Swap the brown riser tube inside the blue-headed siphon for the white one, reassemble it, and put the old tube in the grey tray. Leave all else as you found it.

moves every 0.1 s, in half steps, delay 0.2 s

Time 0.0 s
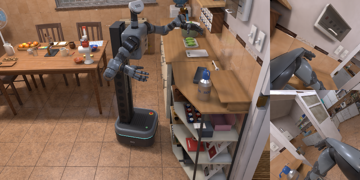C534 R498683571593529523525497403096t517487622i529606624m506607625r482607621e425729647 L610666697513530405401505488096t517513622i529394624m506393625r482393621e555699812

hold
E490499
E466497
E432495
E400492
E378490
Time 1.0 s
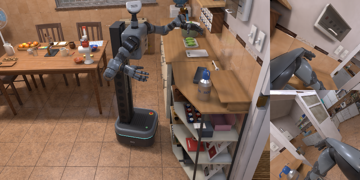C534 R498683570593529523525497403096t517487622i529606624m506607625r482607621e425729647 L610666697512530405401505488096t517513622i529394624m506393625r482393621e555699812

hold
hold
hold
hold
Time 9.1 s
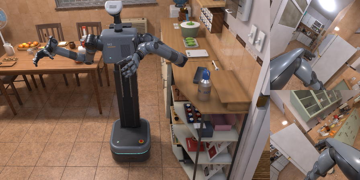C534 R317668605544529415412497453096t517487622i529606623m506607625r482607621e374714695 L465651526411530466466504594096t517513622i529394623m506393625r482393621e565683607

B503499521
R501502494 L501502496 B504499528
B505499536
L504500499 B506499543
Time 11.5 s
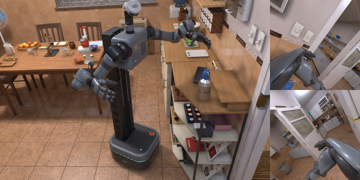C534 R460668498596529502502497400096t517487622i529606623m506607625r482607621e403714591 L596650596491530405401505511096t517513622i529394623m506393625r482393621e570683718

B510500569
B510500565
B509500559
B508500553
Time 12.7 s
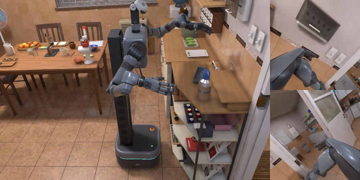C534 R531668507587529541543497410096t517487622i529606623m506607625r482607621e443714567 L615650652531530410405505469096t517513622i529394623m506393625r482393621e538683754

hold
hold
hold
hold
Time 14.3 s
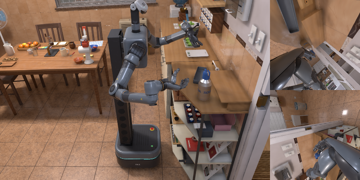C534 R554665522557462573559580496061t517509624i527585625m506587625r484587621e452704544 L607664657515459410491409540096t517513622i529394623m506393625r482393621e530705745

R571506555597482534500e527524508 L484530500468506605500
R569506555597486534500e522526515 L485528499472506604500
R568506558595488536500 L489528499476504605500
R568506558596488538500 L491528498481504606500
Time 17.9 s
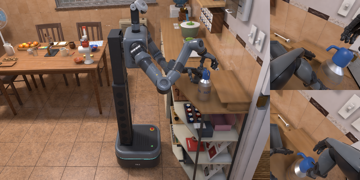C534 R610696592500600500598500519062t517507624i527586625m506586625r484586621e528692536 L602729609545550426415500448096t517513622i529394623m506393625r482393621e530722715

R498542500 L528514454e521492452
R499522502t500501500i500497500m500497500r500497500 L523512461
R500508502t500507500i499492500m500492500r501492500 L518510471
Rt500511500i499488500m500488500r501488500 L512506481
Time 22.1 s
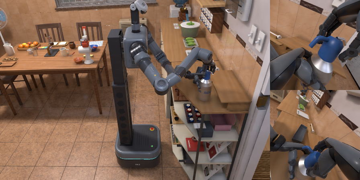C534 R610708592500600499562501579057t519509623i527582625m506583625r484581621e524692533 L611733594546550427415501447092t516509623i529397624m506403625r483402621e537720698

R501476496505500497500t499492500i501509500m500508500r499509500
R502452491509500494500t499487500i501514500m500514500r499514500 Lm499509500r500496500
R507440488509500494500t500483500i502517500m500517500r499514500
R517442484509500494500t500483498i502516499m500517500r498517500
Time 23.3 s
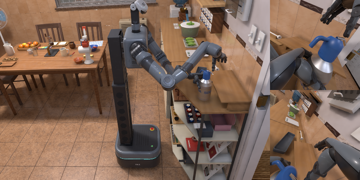C534 R629693597512598515563481575096t517487622i529603624m506607625r482607621e535689540 L611733594546550427415501447092t517509623i529397624m506403625r483402621e537720698

R443546553507504494500
R429534528503504497500 Li498523504m499509500r500496500
R424520494501504498500
R434506465500504500500
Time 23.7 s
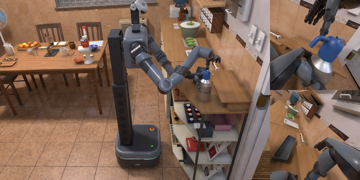C534 R623701611516597519564475572096t517487622i529602625m506607625r482607621e531698542 L611733594546550427415501447092t517509623i529397624m506403625r483405621e537720698

R457500441500504502500 Li498522504m499508500r500504500
R484500426500504502500e455498476
R518502421
R544502429499504502500 Li498522504m499509500r500496500
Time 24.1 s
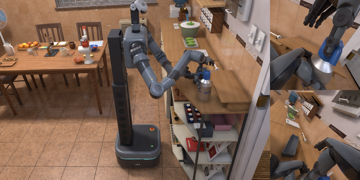C534 R609703603518596519567473570096t517488622i529602625m506607625r482607621e517701536 L611733594546550427415501448092t517509623i529397624m506403625r483404621e537720698

R569500454t500498500
R582500482500504500500t499498499
R580498517 Lt504463503i498522504m499509500r500505500
R567500545500504498500
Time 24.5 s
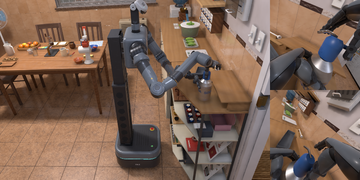C534 R618704591518597518568474568096t518487622i529602625m506607625r482607621e518698534 L611733594546550427415501447092t517509623i529397624m506403625r483402622e537719698

R541498568500504498500t499502501
R511498580500504498500t499503501 Li499522504m499508500r500496500
R478498578500504498500
R448498564500504500500t501503501
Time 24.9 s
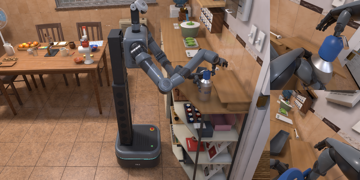C534 R632703601518597518570474566096t516485621i529602625m506607625r482607621e531697542 L611733594546550427415501447092t517509623i529397624m506403625r483406621e537719698

R428498534502504500500 Li499523504m499508500r500504500
R420500503502504500500t502502501
R428500468500504500500
R443500444500504500500t502500500 Li499522504m499508500r500496500
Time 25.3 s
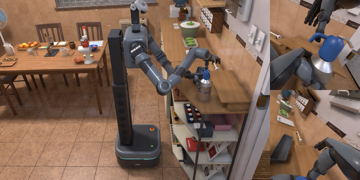C534 R620703611520596518572474564096t516488622i529602625m506607625r482607621e529700543 L611733594546550426415501448092t516509623i529397624m506403625r483404622e537719698

R472500427500504502500t501498499
R503500419499504502500
R537500423499504502500t499497499 Li499522504m499508500r500504500
R562500442500504500500t499497499
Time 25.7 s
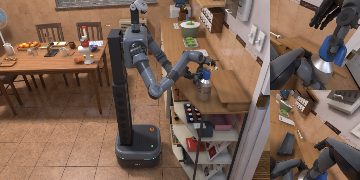C534 R611703599520596517574473562096t518490623i529602625m506607625r482607621e515702535 L611733594546550427415501447092t516509623i529397624m506403625r483402622e537719698

R578500473500504500500t498496498
R581500503500504500500t498496498 Li499522504m499508500r500496499
R573500536t498497498
R555500563500504500500t498498499
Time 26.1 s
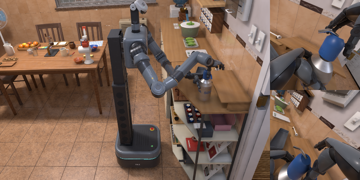C534 R624703589520597516576474559096t518485621i529602625m506607625r482607621e519698535 L611733594546550427415501447092t517509623i529397624m506403625r483405621e537719698

R523498577 Li499522504m499508500r500500501
R490498579500504498500t499501500
R459500566500504498500t500502500 Lt503463503i499522504m499508500r500504501
R435500547500504498500
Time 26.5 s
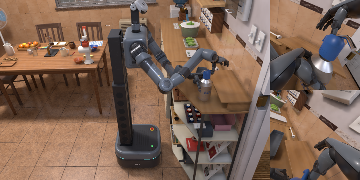C534 R633702602520597516578475558096t515481619i529602625m506607625r482607621e532697542 L611733594546550427415501447092t517509623i529397624m506403625r483401621e537719698

R423500515500504500500e453526487
R422500484500504500500t502500500 Li499523504m499508500
R437498454500504500500t502499500 Li499523504m499508500r500499500
R458500430500504502500
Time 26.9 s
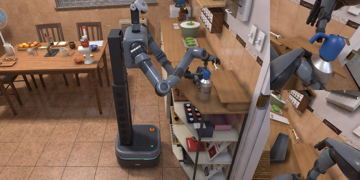C534 R619702609521597515579474555096t515484619i529602625m506607625r482607621e527702543 L611733594546550426415501448092t516509623i529397624m506403625r483405622e537719698

R491500420500504502500t501498500
R522500421500504502500 Li499522504m499508500r500501500
R552500436500504502500t500498499
R574500457498504500500
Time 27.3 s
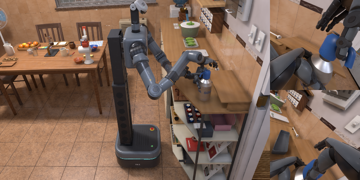C534 R612702595522596515581473553096t518485620i529602625m506607625r482607621e514702535 L611733594546550427415501447092t516509623i529397624m506403625r483404622e537719698

R581500494498504500500 Lt505464503i499523504m499508500r500499500
R578500526500504500500t498500500
R560500553500504498500t498501500
R537498567500504498500t499507503i500499500m500498500r500497500 Li499523504m499508500r500501500
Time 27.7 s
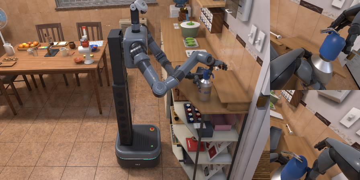C534 R627702589521597514583475550096t518482619i529602625m506607625r482607621e521699537 L611733594546550427415501447092t517509623i529397624m506403626r483404622e537719698

R508498566t500511505i500501500m500499500r500495500
R489500556500502498500t501517507i500498501m500498501
R482500537t501515505i500499500m500498500
R484500520500502500500t501511503i500497501m500497500 Lt503463503i499522504m499508500r500499500
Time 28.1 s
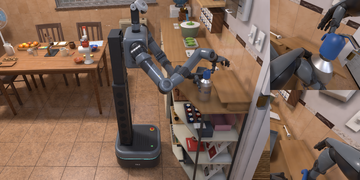C534 R634702600522597513584475548096t516486620i528600626m506606625r482604622e532699544 L611733594546550427415501447092t517510623i529397625m506404626r483405622e537719698

R492502508t501507502i500497501
Rt501491498i500503499
Rt501488497 Li499522504m499508500r500501500
hold
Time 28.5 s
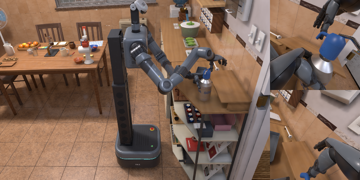C534 R631702606522597513584474547082t517502626i528598626m506603625r482602621e532700545 L611733594546550427415501447092t516510623i529398625m506404626r483404622e537719698

R500498500t500496499i500502499m500498500r500499500
R502484500t500506500i500496499m500492500r501493500 Li499522504m499508500r500499500
R503468497t500513501i499493499m500488500r501489500
R502450491500506502500t500512500m500488500r501489500
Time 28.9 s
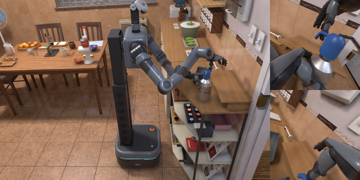C534 R631701606522597513584475547091t517492623i528597626m506602625r483601621e532700545 L611733594546550427415501447092t516510623i529398625m506404626r483405622e537719698

R497440486501514504500t500510500i499494499m500490500r501490499 Li499522504m499508500r500501500
R481456480500530508500t500502500i500498500m500495500r500496500 Li499522504m499508500
R463482474498546515500t500503500i500497500m500497500r500497500 Li499521504m499508500
R449498469498558519500i500500499 Li499521503m499508499r500499500
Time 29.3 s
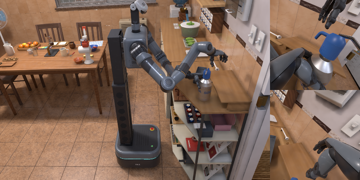C534 R631691603521597511588476541066t517506624i527589625m506588625r484588621e535696545 L611733594546550426415501448092t516509623i529399625m506404626r483404622e537719698

R444504466499564521500t500513500i500494500m500497500 Li499521503m499508499
R444508464497566523500t500501500i500498500m500499500 Li499520503m499509500
R449510467497562521500t500509499i500494500m500497499 Lt504464503i499519503m499510500r500501500
R459522477498548517500t500494500i500501500m500501500 Li499519503m499510500r500502500
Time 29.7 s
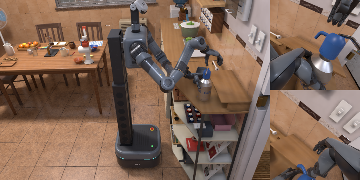C534 R619690596511599504599489499057t517512624i527586625m506585625r484587621e534696544 L611733594546550426415501448090t516508623i528400625m506403625r483404622e537719698

R471538484497532513500t500500499i500498500m500497500r500498500 Li499519503m499510500
R485554491498516507500t500504500i499494500m500492500r501492500 Lt504465503i499520503m499511500r500501500
R495562497499506502500t500511500i499489500m500488500r501488500 Li499520503m499511500r500499500
R500550500t500510500i499489500m500489500r501488500 Li499520503m499511500
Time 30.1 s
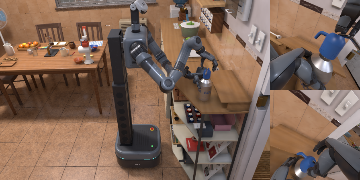C534 R611696591501600500595499468056t517511624i527584625m506584625r484586621e534698545 L611733594546550426415501448090t517508623i528400625m506402625r483404622e537719698

R500536500t500507499i500497499m500499499r501494500 Li499519503m499511500
R500524502t502522495i499490498m500496498 Li500519503m499511500r500502500
Rt504536489i499482496m500491497 Li500519503m499511500r500503500
R500510500t504536489i498479496m500489498 Li500520503m499511500r500502500
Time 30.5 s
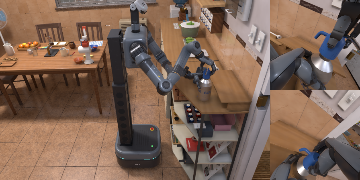C534 R611704591501600500594499467045t516516624i526578625m506578625r485574621e530701545 L611733594546550426415501448090t517508623i528400625m506402625r483403622e537719698

Rt505537488i498477495m500486497r500499500 Li500520503m499511500r500499500
Rr500498500 Lt503466503i500520503m499511500r500498500
Li500519503m499511500r500499500
Li500519503m499511500r500502500
Li500519503m499511500r500504500
R502510500500498502500 Li500519503m499511500r500502500
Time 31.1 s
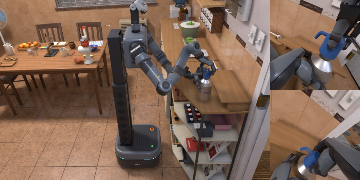C534 R610704591501600500594499467043t516519623i526578624m506579624r485572621e530701545 L611733594546550426415501448090t517508623i528400625m506402625r483404621e537719698

R504510499500484502500 Li500519503m499511500r500498500
R504510499499466504500 Li500519503m499511500r500497500
R501512498499448504500 Li500519503m499511500r500499500
R503514497500432502500 Lt502466503i500519504m498511501r500504500
R504514499500424502500 Li500519504m498511501
